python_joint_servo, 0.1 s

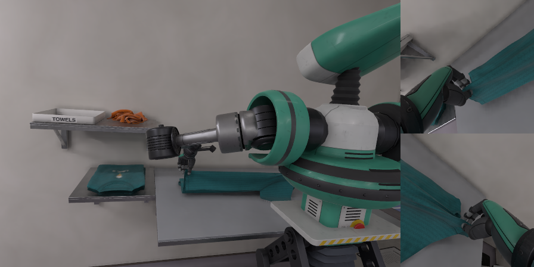R joints 21 48 -22 99 35 -60 24, 547 -317 940, 8 0 -100, 100 0 8, 2, tips 17 42 122, 23 59 126, 5 58 125, -13 53 122, -28 55 109. L joints 57 63 -71 97 42 -45 47, 562 302 941, 10 0 -99, -99 1 -10, 0, tips 17 -43 122, 21 -58 125, 5 -57 125, -12 -52 122, -28 -54 109. Torso joints 355. Base. Camera -484 514 1354, 95 -23 -19, -22 -97 9
right.servo_j([0.374, 0.830, -0.379, 1.721, 0.613, -1.044, 0.425])
right.gripper.move(0.002)
right.move_thumb(0.017, 0.042, 0.122)
right.move_index(0.023, 0.059, 0.126)
right.move_middle(0.005, 0.058, 0.125)
right.move_ring(-0.013, 0.053, 0.122)
right.move_little(-0.028, 0.055, 0.109)
left.servo_j([0.987, 1.101, -1.242, 1.689, 0.742, -0.782, 0.825])
left.gripper.move(0.000)
left.move_thumb(0.017, -0.043, 0.122)
left.move_index(0.021, -0.058, 0.125)
left.move_middle(0.005, -0.057, 0.125)
left.move_ring(-0.012, -0.052, 0.122)
left.move_little(-0.028, -0.054, 0.109)
torso.move(0.355)
base.move(0.000, 0.000, 0.000)

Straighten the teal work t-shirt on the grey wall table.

right.servo_j([0.438, 0.806, -0.385, 1.686, 0.619, -1.054, 0.403])
right.gripper.move(0.000)
right.move_thumb(0.019, 0.069, 0.109)
right.move_index(0.020, 0.039, 0.118)
right.move_middle(0.005, 0.050, 0.121)
left.servo_j([1.022, 1.073, -1.226, 1.650, 0.766, -0.794, 0.787])
left.move_thumb(0.019, -0.068, 0.109)
left.move_index(0.020, -0.040, 0.117)
left.move_middle(0.005, -0.049, 0.121)
